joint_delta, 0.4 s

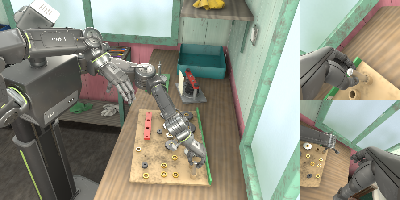R joints 153 17 -113 109 110 -69 83, 424 7 416, 0 0 -100, 100 0 0, 81, tips 13 -10 103, 18 89 104, 3 90 105, -11 90 102, -24 88 86. L joints 84 19 -98 62 56 -59 66, 695 114 94, -1 0 -100, -98 -18 1, 12, tips 13 -24 104, 20 -51 105, 5 -46 106, -8 -34 56, -18 -33 51. Torso joints 751. Base. Camera 836 -567 883, -38 73 -57, 89 46 0

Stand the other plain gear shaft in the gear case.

R501500500501500500500500 L524511513523513471491488t501489498i499508498m500503498r500500497l501500497 B500500500
